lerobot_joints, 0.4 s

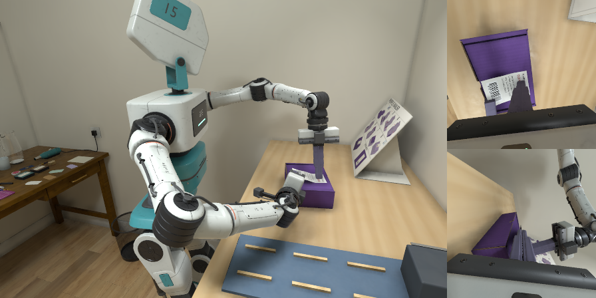R joints 65 57 -91 99 4 36 -11, 480 -47 90, 20 98 -5, 30 -1 95, 0. L joints 102 4 -101 60 -74 78 -38, 568 -21 81, 8 -14 -99, 100 -2 9, 0. Torso joints 390. Base. Camera 383 -880 498, -17 92 -35, 99 16 -4
{"right_j1.pos": 65.0, "right_j2.pos": 56.6, "right_j3.pos": -90.5, "right_j4.pos": 99.3, "right_j5.pos": 4.0, "right_j6.pos": 35.7, "right_j7.pos": -10.6, "right_grip.pos": 0, "left_j1.pos": 101.8, "left_j2.pos": 4.5, "left_j3.pos": -101.2, "left_j4.pos": 59.9, "left_j5.pos": -73.7, "left_j6.pos": 77.9, "left_j7.pos": -37.9, "left_grip.pos": 0, "t1.pos": 390.3, "forward.pos": 0.0, "left.pos": 0.0, "turn_left.pos": 0.0}

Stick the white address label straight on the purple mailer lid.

{"right_j1.pos": 65.6, "right_j2.pos": 56.7, "right_j3.pos": -90.6, "right_j4.pos": 99.5, "right_j5.pos": 3.8, "right_j6.pos": 36.0, "right_j7.pos": -9.8, "right_grip.pos": 9, "left_j1.pos": 101.1, "left_j2.pos": 4.3, "left_j3.pos": -101.5, "left_j4.pos": 59.5, "left_j5.pos": -73.8, "left_j6.pos": 77.5, "left_j7.pos": -38.2, "left_grip.pos": 0, "t1.pos": 389.6, "forward.pos": 0.0, "left.pos": -0.1, "turn_left.pos": 0.0}
